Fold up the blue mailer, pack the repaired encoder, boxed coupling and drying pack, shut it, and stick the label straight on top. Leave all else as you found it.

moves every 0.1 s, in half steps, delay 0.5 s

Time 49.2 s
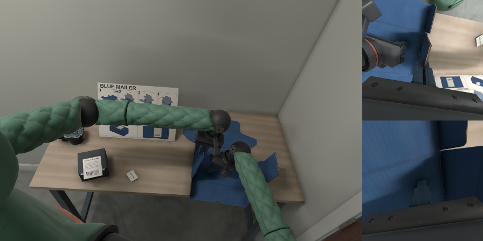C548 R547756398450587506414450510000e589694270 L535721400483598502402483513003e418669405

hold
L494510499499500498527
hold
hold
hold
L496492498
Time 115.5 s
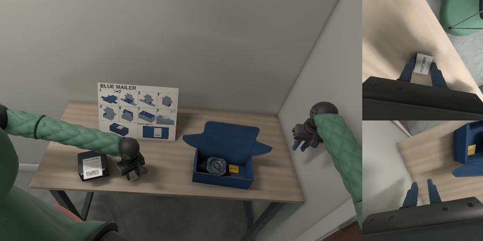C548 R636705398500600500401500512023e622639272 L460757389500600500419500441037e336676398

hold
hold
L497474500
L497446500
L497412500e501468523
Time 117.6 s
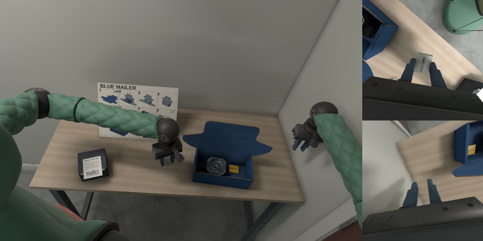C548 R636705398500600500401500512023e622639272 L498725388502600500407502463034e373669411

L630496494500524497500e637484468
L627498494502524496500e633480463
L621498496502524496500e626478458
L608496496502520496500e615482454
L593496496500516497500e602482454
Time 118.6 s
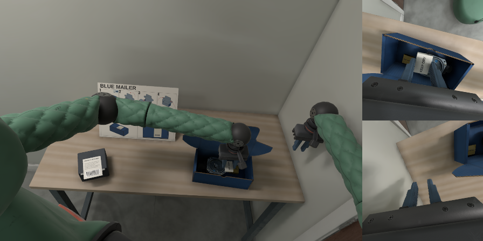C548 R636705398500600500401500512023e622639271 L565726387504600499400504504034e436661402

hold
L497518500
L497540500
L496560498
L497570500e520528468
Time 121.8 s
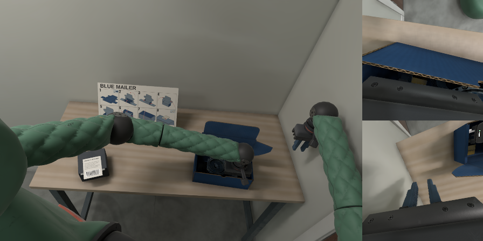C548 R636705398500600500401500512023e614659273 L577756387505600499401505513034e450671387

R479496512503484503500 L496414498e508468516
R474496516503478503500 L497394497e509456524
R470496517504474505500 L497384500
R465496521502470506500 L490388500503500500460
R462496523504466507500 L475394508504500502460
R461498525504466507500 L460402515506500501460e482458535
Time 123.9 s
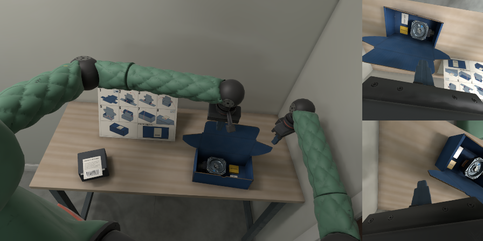C548 R616713412486599502414489451000e609664284 L547681402503599517401501513000e421635419

hold
hold
hold
R497496500
R497494500
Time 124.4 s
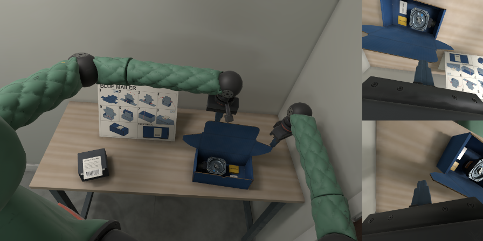C548 R616719412486599502414489450000e608665283 L547681414502598517401500513000e420634420

hold
hold
R496496498
L496496498
L496502498
L496514501
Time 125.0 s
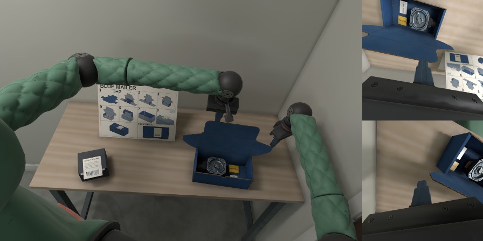C548 R616719412486599502414489450000e608665284 L547681414502598517401500513000e420634420

L497520500
L497516497
L495508488
L495502478
L492506468
L491512461
L492520455
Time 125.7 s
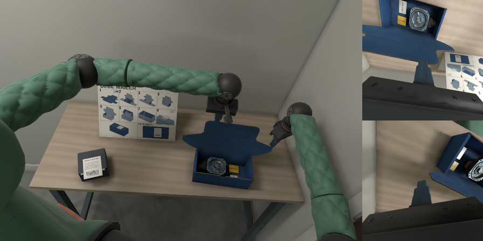C548 R616718412486599502414489450000e608665284 L547684414502598517401500513000e420635420

L491530451e514522489
L490542454e511526488
L493556460e509534485
L492570465e507542484
L493568472
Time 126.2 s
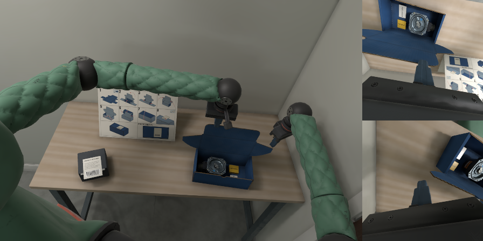C548 R616718412486599502414489450000e608665284 L546685408502598518401500513000e420637419

L493566482
L495564494
L497562505
L499560514e504526486
L498554523e507518489
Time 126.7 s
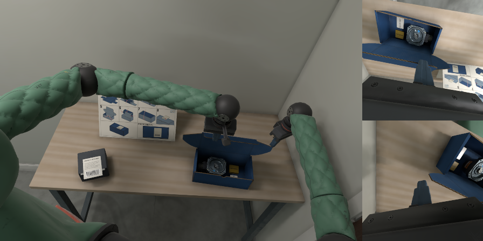C548 R616719412486599502414489450000e608665284 L545694397502598518401500513000e421643417

L500544528
L500534531
L500524526
L492510506
L481496477
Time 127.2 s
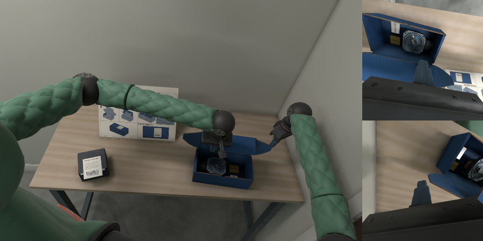C548 R616718412487599502414489450000e608665284 L545711396502598517401500513000e420651414

L470488455
L463484440499500498500e489508499
L455480449497500497500e475506505
L446474469493500495500e459504510
L435470494488500492500e435506515
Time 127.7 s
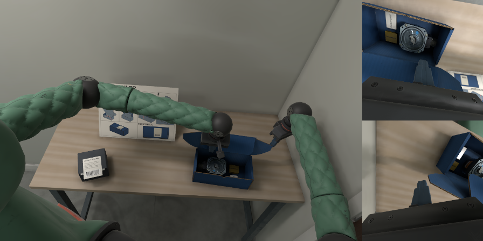C548 R616719412486599502414489450000e608665284 L546719402502599517401500513000e419653413

L426464511483502488500e410504517
L419462525481498487500e395504517
L416462530480494485500e392506511
L429468540483482488500e409508505
L452476552484466493500e439510498
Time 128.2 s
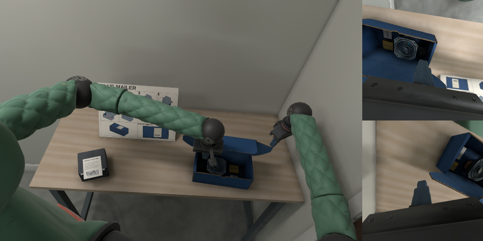C548 R616718412486599502414489450000e608665284 L536715391504599516401502513000e411655415

L477488560486450499500e473512496
L491496564488440502500e495514494
L498500569490436503500e505514493
L498498569490436503500e511512494
L497502565491438502500e512514493
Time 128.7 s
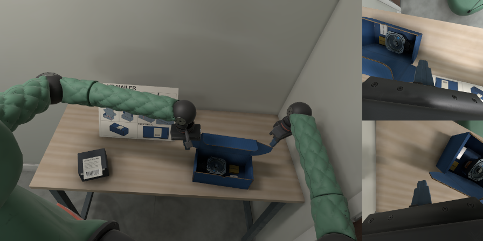C548 R616718412487599502414489450000e608665284 L517707397516599501401515506000e384655418

L496506555494446502500e515514493
L496522542494458502500
L496544527497472503500
R499496498 L497554513498484501500
L500548503
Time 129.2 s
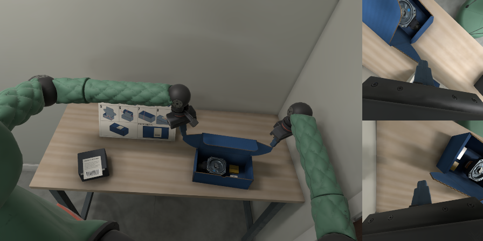C548 R616719412486599502414489450000e608665284 L515706414515599498411513456000e379658417

L498532501
hold
hold
L497496497
hold
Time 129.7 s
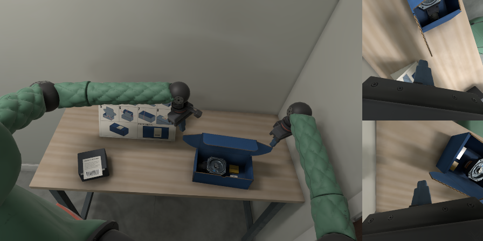C548 R616718412486599502414489450000e608665284 L514714424514599498431508428000e380663415

R497496487 L496498485
R493498467 L493498467e506504498
R492498455 L492498455e507506496
R490496459 L493496460e507506496
R489496465 L495498463
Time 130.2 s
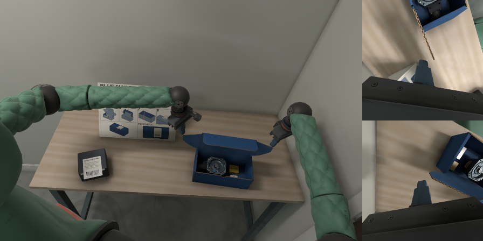C548 R616718412486599502414489450000e608665284 L514718425514599498431508428000e380665413

R485498466 L498498466
R481498464 L502498462
R475496461 L508496457
R468496459500500503500 L515496452
R461496459501500504500 L522496448499500496500
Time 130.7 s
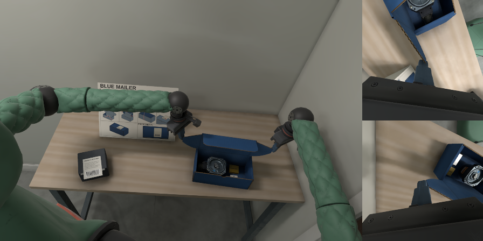C548 R615718404487599502414489450000e610665276 L514719417514599499431509428000e379666413

R458496465501500507500 L526496453499500493500e529514491
R455496470502500512500 L529498460498500488500e525514490
R452496477500500516500 L534498466497500484500
R452496485501500517500 L537498472498500481500
R450496492502500519500 L540496480498500481500
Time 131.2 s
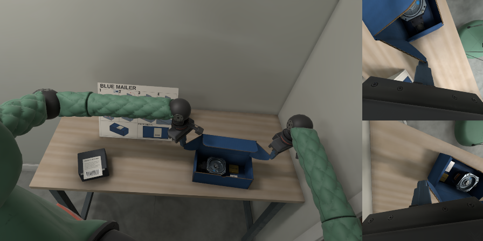C548 R611719396487599502414489450000e612664267 L515719408514599498431508428000e381669411

R448496499504500520500 L544496484496500480500
R451496504502500519500 L542496491498500481500
R458496509501500514500 L539496497499500486500e524510491
R480496504 L517498499
R512498495500500497500 L483498498500500503500
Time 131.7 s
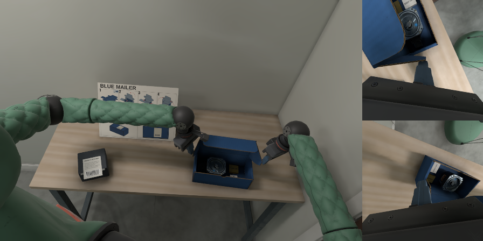C548 R599719389475597503416480450000e612665260 L525719398526597497433516428000e384673409

R541498490499500486500 L453498503503500513500
R555496494498500478500 L439496511504500520500
R562494506497500477500 L437496524502500522500e491472520
R566496518498500478500 L437496539502500522500e488468523
R550496529493520485500 L464496551502502519540e505470519
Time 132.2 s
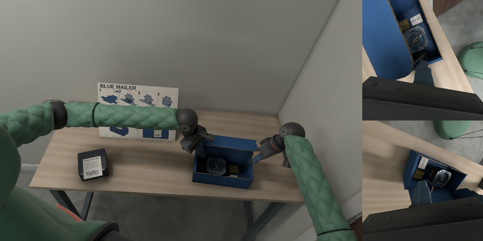C548 R590719390464593504419471450000e610669260 L534719397536593496435522428000e388677406

R524494535486558496500 L501492561503506513540e536472515
R501490538484584503500 L532490564502508506540e557472513
R495492535484588506500 L541490559501508504540
R493492524488566505500 L530490543503504503540
R495494509494534502500 L511492520501502502540
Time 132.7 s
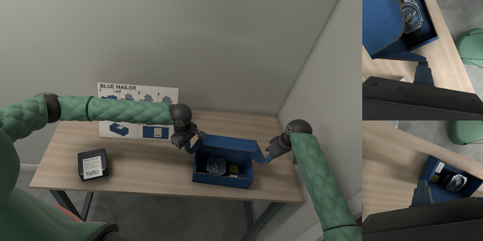C548 R606719391480598503414484451000e612665262 L519719402520598498432512428000e382672410

L498494504502500499540
R496494498 L496494498502500499540
L496496498500500500534
hold
L497500500500500500500
